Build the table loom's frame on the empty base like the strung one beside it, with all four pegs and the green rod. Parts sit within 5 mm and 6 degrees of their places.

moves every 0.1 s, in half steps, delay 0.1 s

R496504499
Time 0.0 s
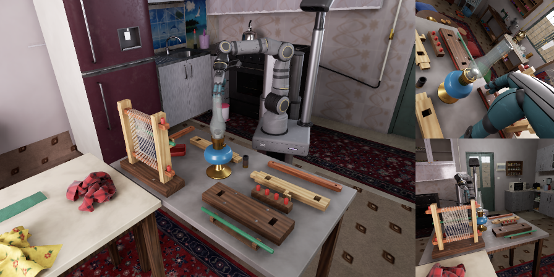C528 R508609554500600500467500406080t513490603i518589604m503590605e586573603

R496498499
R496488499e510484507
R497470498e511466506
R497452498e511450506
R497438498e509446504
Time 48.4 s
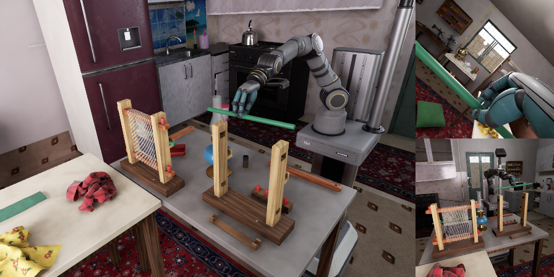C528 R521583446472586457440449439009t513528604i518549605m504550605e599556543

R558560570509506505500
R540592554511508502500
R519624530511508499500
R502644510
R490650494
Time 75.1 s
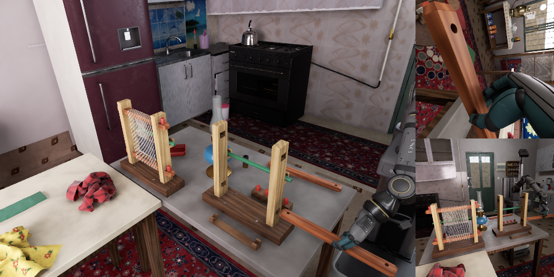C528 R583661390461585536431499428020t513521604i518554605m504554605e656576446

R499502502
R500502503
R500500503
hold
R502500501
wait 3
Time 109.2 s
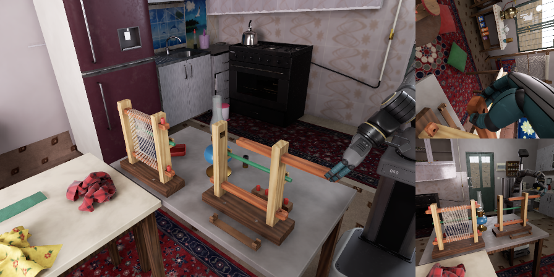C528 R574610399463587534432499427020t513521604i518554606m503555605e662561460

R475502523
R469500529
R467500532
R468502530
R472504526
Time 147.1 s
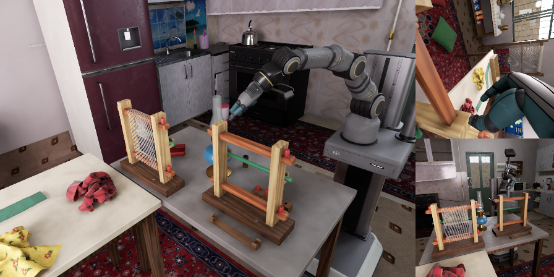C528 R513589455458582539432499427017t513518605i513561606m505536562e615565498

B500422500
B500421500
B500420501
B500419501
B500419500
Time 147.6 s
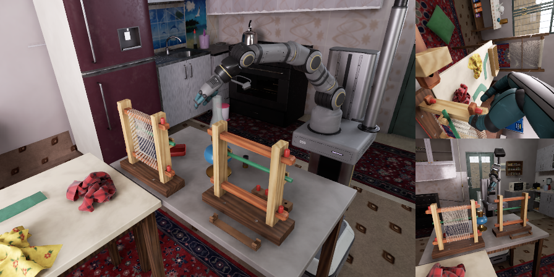C528 R485590482458582538432499427017t513518605i513561606m505536562e587565524

B500419500
B500419500
B499419500
B500420500
R498502496 B500423500
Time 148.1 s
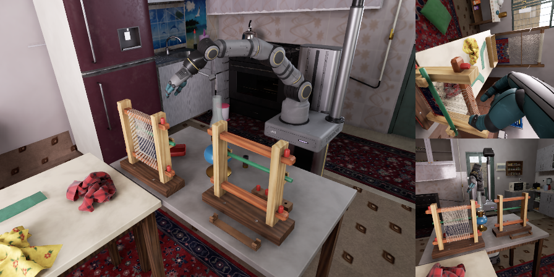C528 R456590510458582538432499427017t513518605i513561606m505536562e557566551

B500426501
B500429501
B499431500
B499435500
B500439500
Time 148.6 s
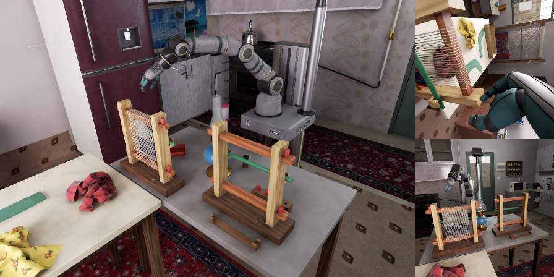C528 R429589535458582538432499427017t513518605i513561606m505536562e530566577

B500443500
B500448500
B500453500
B500458500
B500462500
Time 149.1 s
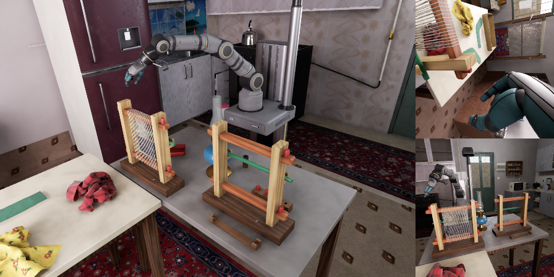C528 R409589554458582538432499427017t513518605i513561606m505536562e510566596

B500466500
B500473500
B500480500
B500486500
B500492500
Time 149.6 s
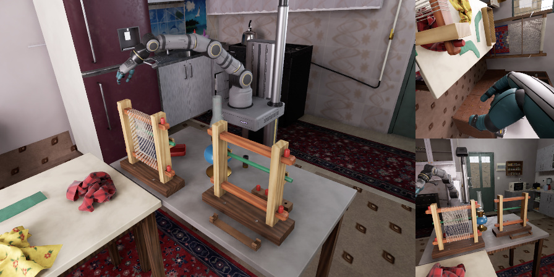C528 R398590564458582538432499427017t513518605i513561606m505536562e498567605

hold
hold
hold
hold
R507502483497498497500t500499500
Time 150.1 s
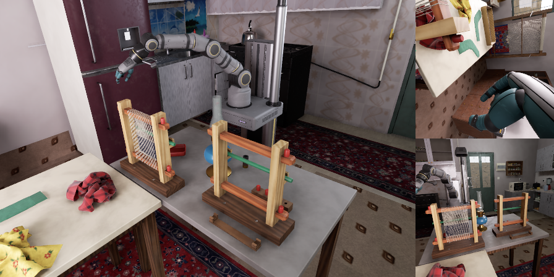C528 R397589565458582538432499427017t513518605i513561606m505536562e497567606

R523502465491494495500i500501500
R545500441485488492500
R559502424481486491500
R573502402477482487500
R585504386474480485500
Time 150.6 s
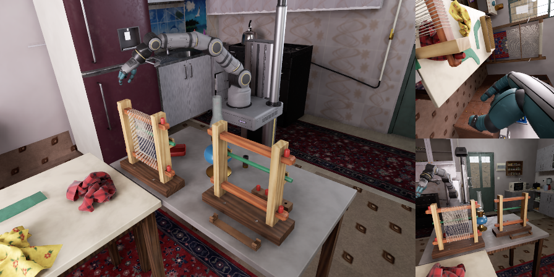C528 R403589557458586531436496423018t512518605i513561606m505536562e500564607

R593504377471478482500
R599504376471480482500
R602502379469482481500
R603500380470484479500
R606498383470484476500
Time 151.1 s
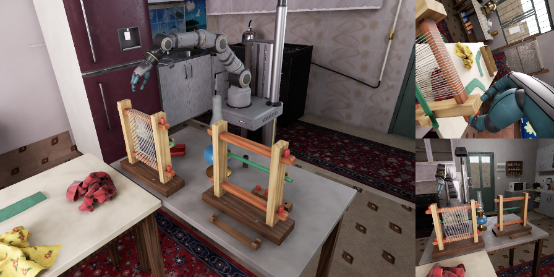C528 R424590532466594507446487417018t512518605i513562606m505536562e505561605

R609498386472484475500
R614496392472486475500
R619494399473488473500
R625494405473490470500
R629496411474490469500
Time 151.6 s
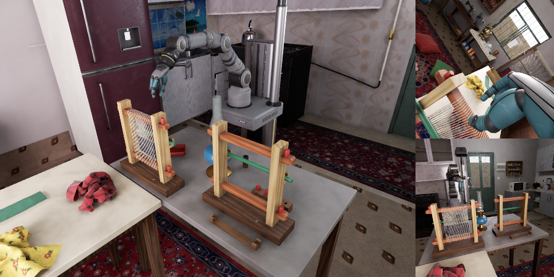C528 R448589508483597485452478415018t512518605i513562606m505536562e510561601

R634502418477492469500
R639506425478494470500
R643512432480496469500
R644516437482498468500
R642526442485498468500
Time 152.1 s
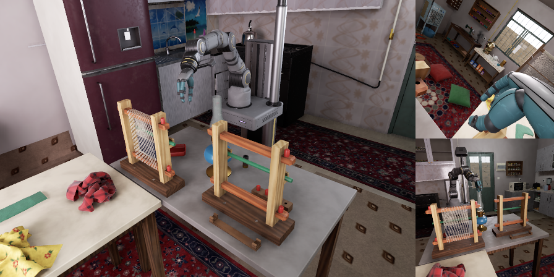C528 R478589491505595468451474417018t512518605i513562606m505536562e516559599

R643534445487500470500
R640548448487502470500
R637562451488502471500
R632580454491504471500
R622594456493504472500
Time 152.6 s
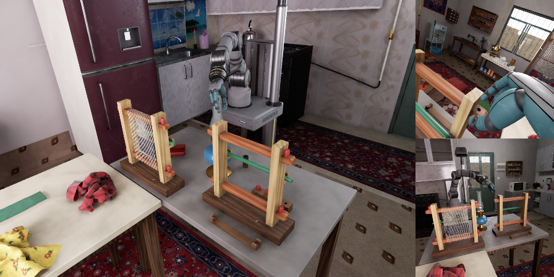C528 R509596479525588459445477419018t512518605i513562606m505536562e524559596

R610612461495504472500
R594626466496504475500
R577642470497506476500
R566648473499506477500
R554656475500508479500
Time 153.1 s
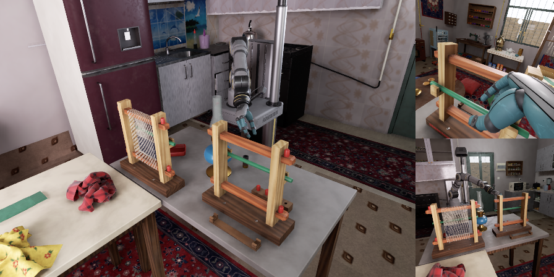C528 R533618471540580454439486422018t512518605i513562606m505536562e531564587

R544656477502508480500
R535652478500508482500
R528640477502506483500
R521618479502504486500
R516598482502504489500
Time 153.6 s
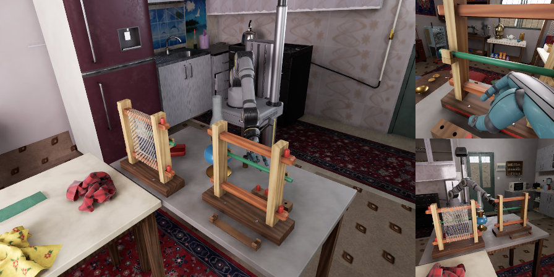C528 R543649466548574452434495425018t512518605i513562606m505536562e535579575

R511572488499504492500
R507552493
R502528494
hold
R497504497
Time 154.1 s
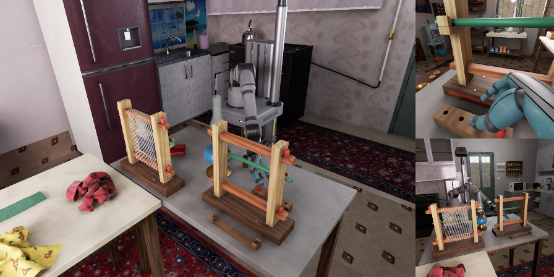C528 R547664463551571452432500427018t512518605i513562606m505536562e536590570

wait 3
R496502499
R494502498
hold
R494502498
hold
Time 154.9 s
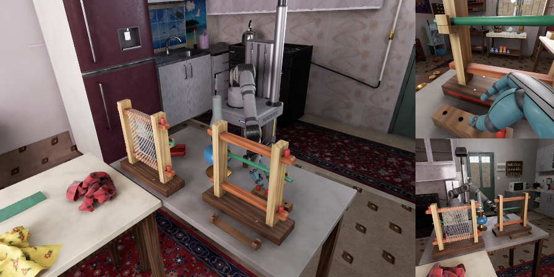C528 R546664463551571451432499427018t512518605i513562606m505536562e536591570

hold
R497512500501500499500
R500522500
R501534501
R501540501
R499540501
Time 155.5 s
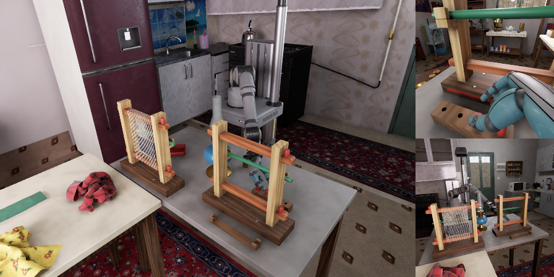C528 R546668463552571452432500427018t512518605i513562606m505536562e536592570

R497536500
R497526497
R499520499
hold
hold
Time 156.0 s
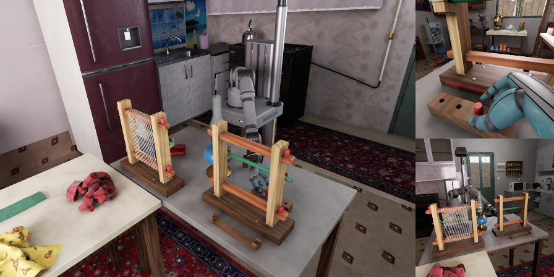C528 R547673463552571452432500427018t512518605i513562606m505536562e536597568

hold
Rt500504500i500495500
Rt500506500i500493500
Ri500493500
Rt500505500i500493500
Rt500504500i500493500
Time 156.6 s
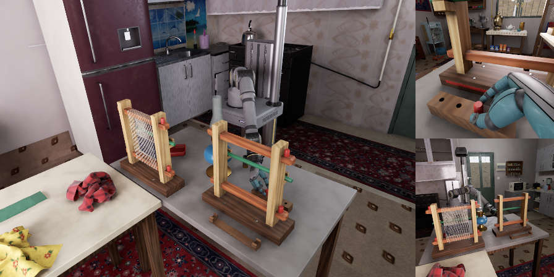C528 R547674464552571452432500427011t513522605i513556606m505536562e536597568

Rt500504500i501493500
Rt500505500i501492500
Rt500503499i501495498
Rt501508497i502491496m500500498
Rt501513495i502487494m500500497
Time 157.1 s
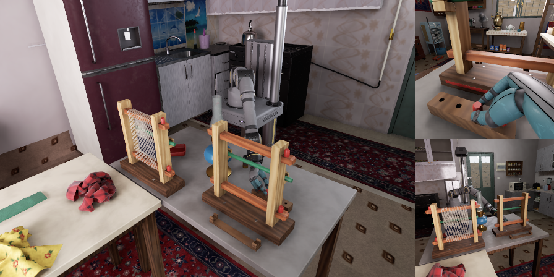C528 R547673464552571452432500427005t513525605i513550607m505536562e536597568

hold
R496500499m500500497
R496496499m500500497
R496490499
R499484499m500500497
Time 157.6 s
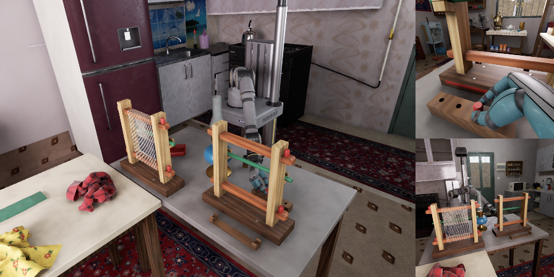C528 R547673464552571452432500427004t513526604i513549605m505537558e536597568

R499476499
R499470499
R497468497t502512497m500500498
R497466497
R496470499
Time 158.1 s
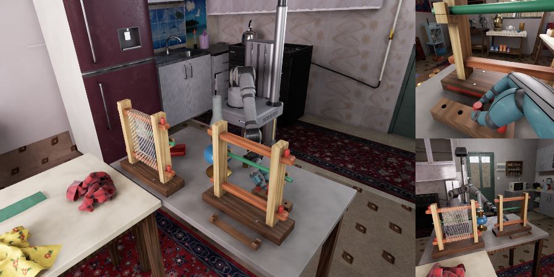C528 R547668464552571452432500427004t513526604i513549605m505537555e536593570

R497474500t501513496m500501498
R496482499
R497486497
hold
hold
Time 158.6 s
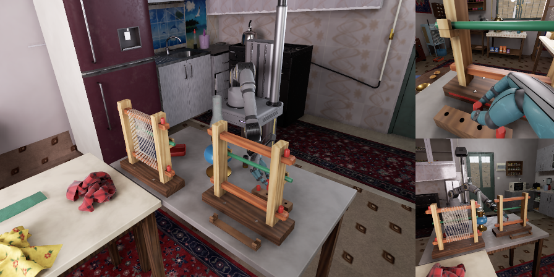C528 R547662463552571452432500427005t513526604i513549605m505538553e536589571

hold
R495482503501500499500
R492458509
R488428513503502497500
R483408517503504497500
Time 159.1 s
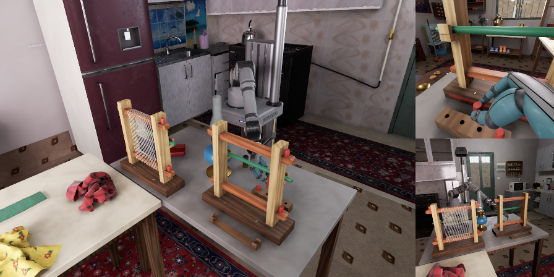C528 R546659464552571452431501427005t513526604i513549605m505538553e536587572

R473384521504504496500
R463366526504504496500
R457354531
R451352531503502497500
R448352529
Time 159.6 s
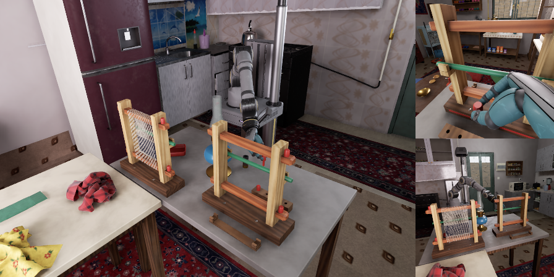C528 R541635469552570452430504429005t513526604i513549605m505538553e534571581

R439354524
R422364519500498500500
R402378514500496503500
R377404512499496504500
R360428510499496504500
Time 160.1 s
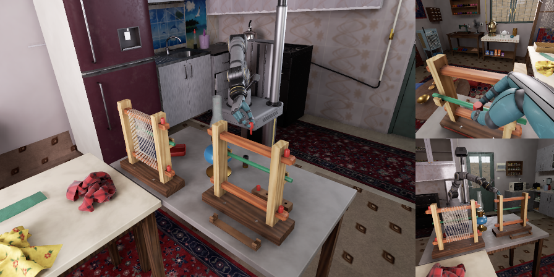C528 R528605474553570452430504429005t513526604i513549605m505538553e528561592

R353456509499496504500
R357476504
R388496494497496503500
R425508479
R466516470
